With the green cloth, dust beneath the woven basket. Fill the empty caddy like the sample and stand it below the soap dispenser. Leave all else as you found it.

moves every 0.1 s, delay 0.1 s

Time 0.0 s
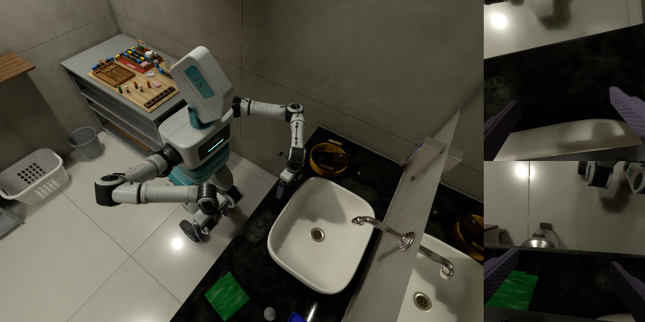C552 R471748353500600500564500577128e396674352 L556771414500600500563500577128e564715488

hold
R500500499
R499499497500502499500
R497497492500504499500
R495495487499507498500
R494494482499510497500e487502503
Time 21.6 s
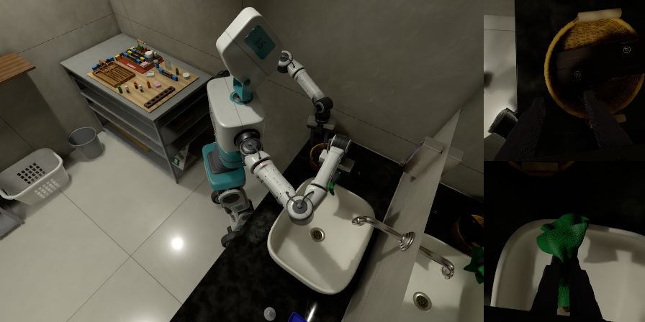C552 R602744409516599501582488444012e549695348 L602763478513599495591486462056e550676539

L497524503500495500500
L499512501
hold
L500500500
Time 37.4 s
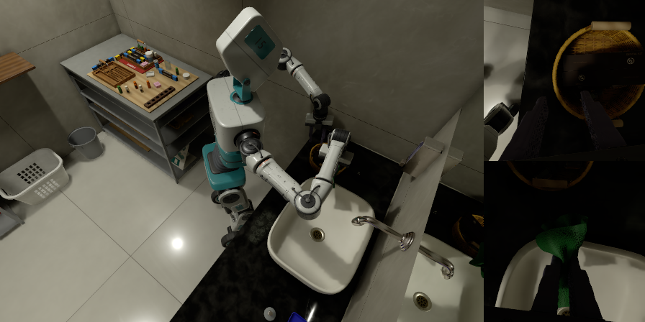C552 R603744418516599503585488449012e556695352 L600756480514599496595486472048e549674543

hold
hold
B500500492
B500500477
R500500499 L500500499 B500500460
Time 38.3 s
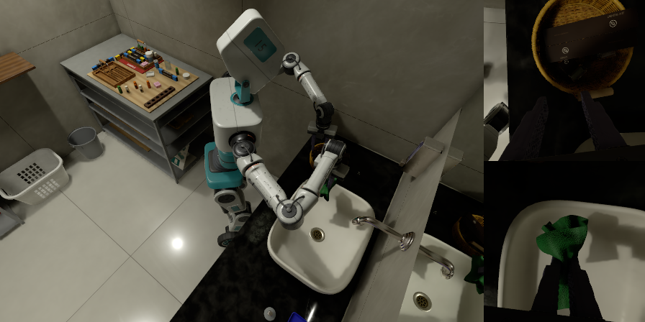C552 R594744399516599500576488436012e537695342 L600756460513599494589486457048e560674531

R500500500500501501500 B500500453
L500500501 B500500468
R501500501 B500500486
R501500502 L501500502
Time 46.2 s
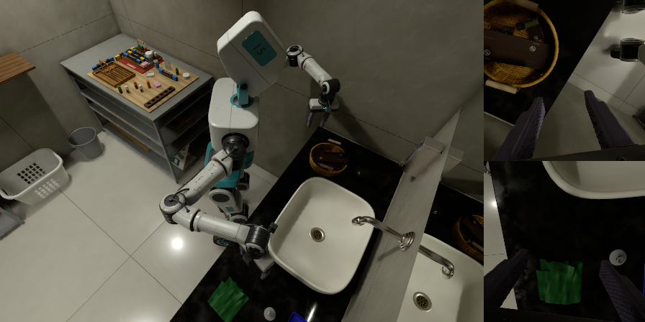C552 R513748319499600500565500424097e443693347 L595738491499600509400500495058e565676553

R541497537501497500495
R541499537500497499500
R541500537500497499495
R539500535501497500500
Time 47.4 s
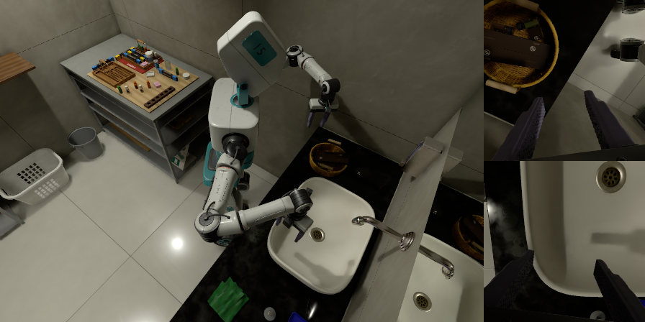C552 R546746349500600500572500430087e474693333 L595737491500600509400500495058e565676553

B481500510
B467500516
B455499521
R499499500 L498499501 B447499526
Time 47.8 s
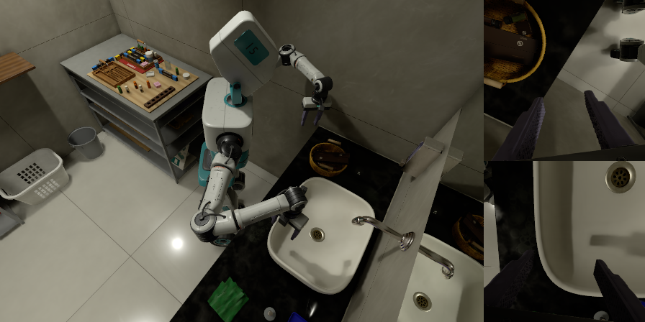C552 R540747352500600500574501433087e470693333 L585738495499600509400500491058e555676555

R500500500 B441498529
B439498530
B440498529
R500500500 B444499527
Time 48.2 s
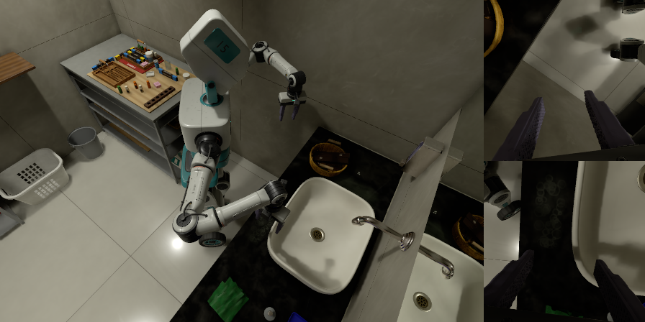C552 R524746357500600500580500440087e457693332 L555737504498600509402500483058e522676561

B452499524
B462499519
B473499514
R501501499 L502501499 B486500507
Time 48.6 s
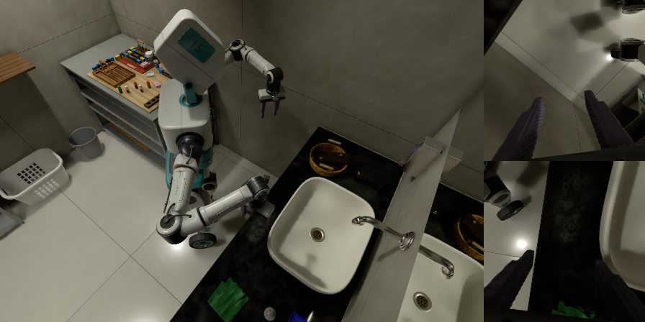C552 R512746360500600500584500445087e445693330 L533737509498600509403500476058e494676564

B496500501
B496500496
B490500492
B482501488
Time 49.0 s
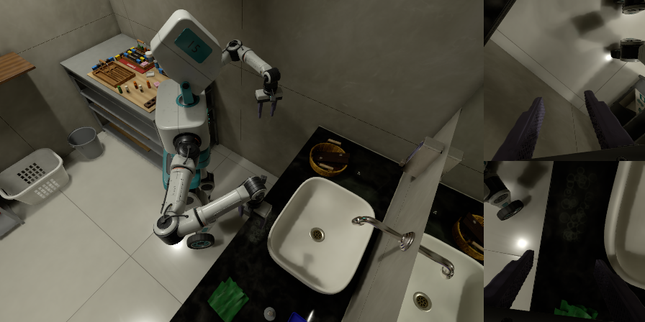C552 R509747360500600500584500445087e442693330 L530738508497600509403500476058e489676564

B475501485
B470500482
B465500479
R499500499 B460501476
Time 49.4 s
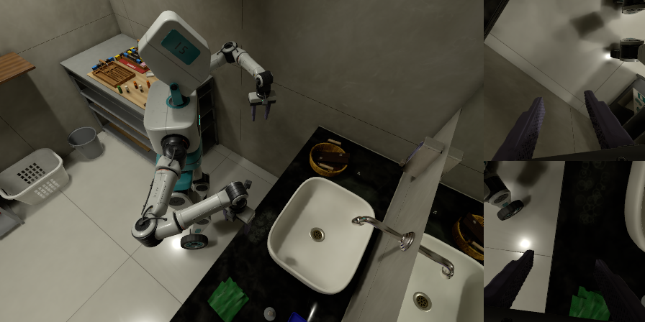C552 R492746354500600500581500441087e426693328 L521738501498600509402500481058e483676559

B456501472
L499499500 B451501469
B447502467
B443502465
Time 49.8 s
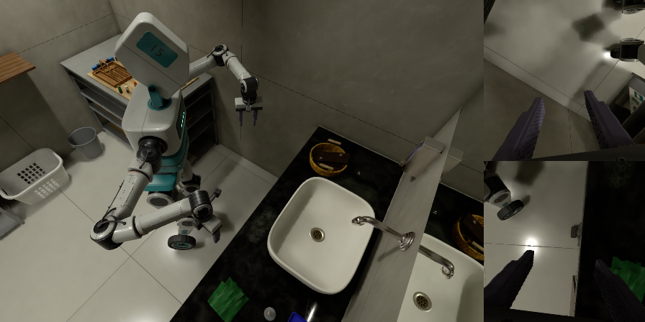C552 R462747346500600500575500434087e395693326 L503738490499600509401500489058e472676551

B440502462
B437502460
B434503459
B432503458
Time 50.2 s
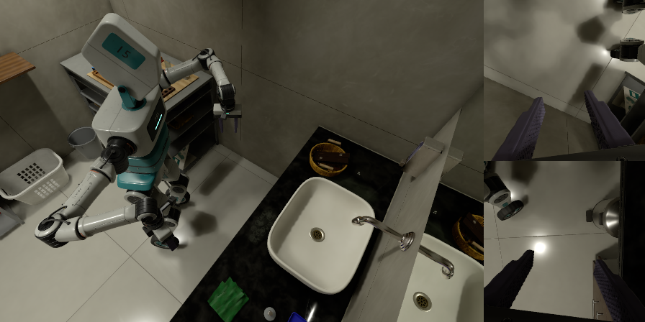C552 R420747339500600501567500426087e353693327 L479738477500600509400500501058e455676542

B430503456
L500500500 B429503455
B428503454
B427503454
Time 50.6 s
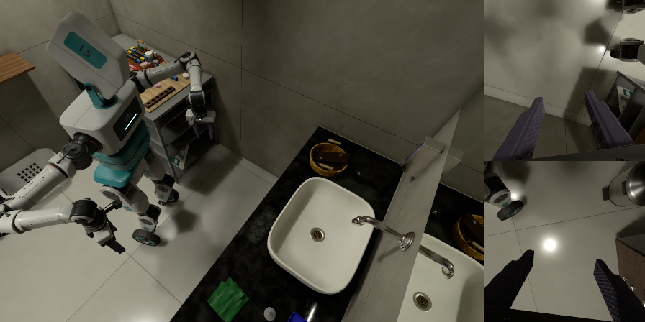C552 R372747337500600501556500417087e304693335 L449737466501600509401500515058e435676534

B427503455
B428503455
R500500500 B430503456
R500500500 B431503457
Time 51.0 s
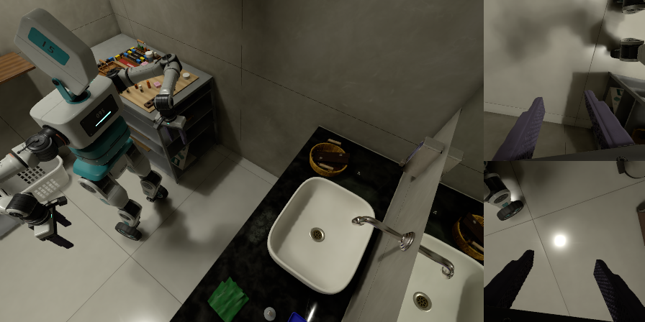C552 R323746343500600500544500410087e255693350 L416737460503600509404500529058e412676529

B433503458
B435502459
B438502461
B441502463
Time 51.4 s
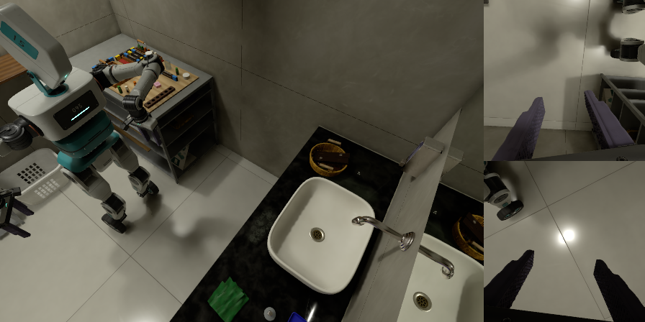C552 R278746354500600500532500405087e212693370 L386737458504600509409500541058e391676527

B445502465
B449501468
B454501471
B458501474
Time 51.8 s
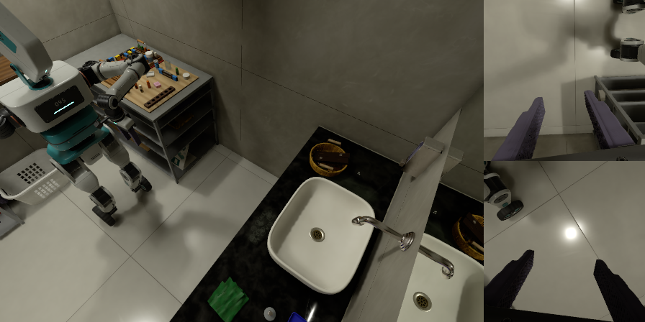C552 R244746367501600500522500402087e178693390 L362737459505600508413500550058e373676527

R501500500 B463501477
B468501480
B474500483
R502500499 L501501500 B480500487
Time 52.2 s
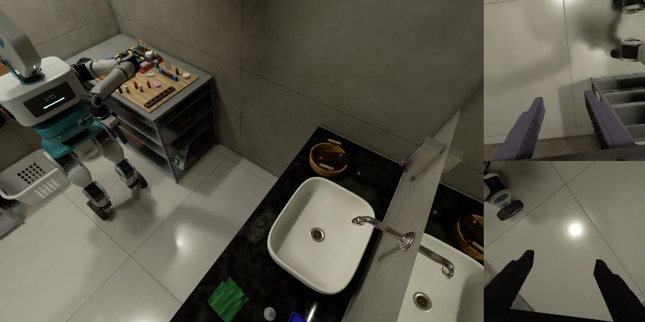C552 R222746378501600500515500401087e157693406 L346737461505600508417500556058e361676529

B485500491
B490500494
hold
B500500503
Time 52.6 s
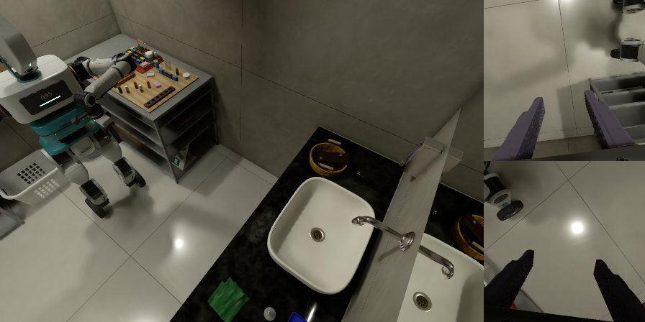C552 R214746382501600500513500401087e148693413 L341737463505600507419500558058e356676530

B502500511
B502500518
R500500501 B503500524
L500500501 B503500531
